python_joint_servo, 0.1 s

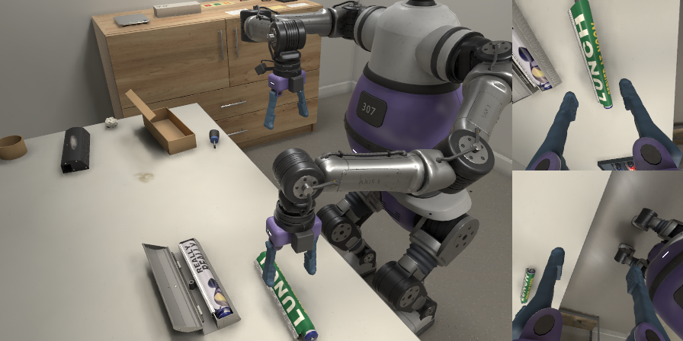R joints 93 11 -82 92 94 -99 -18, 445 3 203, 0 0 -100, -99 -16 0, 100. L joints 71 32 -52 51 59 -97 -84, 651 380 98, 5 0 -100, -100 8 -5, 69. Torso joints 145. Camera 929 845 669, -35 -76 -54, -90 44 -3
right.servo_j([1.627, 0.200, -1.430, 1.609, 1.632, -1.723, -0.310])
right.gripper.move(0.100)
left.servo_j([1.239, 0.562, -0.902, 0.891, 1.036, -1.697, -1.466])
left.gripper.move(0.069)
torso.move(0.145)

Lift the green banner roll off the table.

right.servo_j([1.627, 0.200, -1.430, 1.608, 1.632, -1.722, -0.309])
left.servo_j([1.232, 0.553, -0.903, 0.884, 1.033, -1.684, -1.461])
